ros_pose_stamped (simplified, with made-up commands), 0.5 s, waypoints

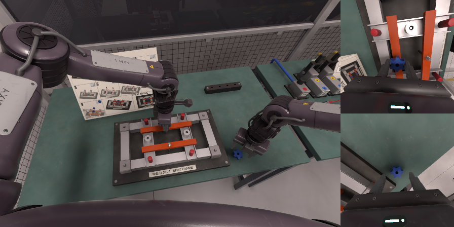R 403 -288 45, 0 0 -100, -50 -86 -1, 66. L 492 38 91, 0 0 -100, -100 0 0, 40. Base. Head 3 56. Camera 128 1 711, 56 3 -83, 4 -100 0
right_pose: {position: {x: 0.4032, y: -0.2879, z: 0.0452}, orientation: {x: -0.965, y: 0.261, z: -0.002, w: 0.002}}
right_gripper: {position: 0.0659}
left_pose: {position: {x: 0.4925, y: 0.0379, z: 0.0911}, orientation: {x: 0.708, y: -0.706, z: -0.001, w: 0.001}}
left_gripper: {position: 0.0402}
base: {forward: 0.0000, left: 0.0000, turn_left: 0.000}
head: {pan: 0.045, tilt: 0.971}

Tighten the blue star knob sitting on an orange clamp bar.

right_pose: {position: {x: 0.4031, y: -0.2879, z: 0.0453}, orientation: {x: -0.965, y: 0.261, z: -0.002, w: 0.003}}
left_pose: {position: {x: 0.4927, y: 0.0377, z: 0.0914}, orientation: {x: 0.583, y: -0.813, z: -0.003, w: 0.001}}
left_gripper: {position: 0.0012}
base: {forward: 0.0001, left: 0.0001, turn_left: 0.000}
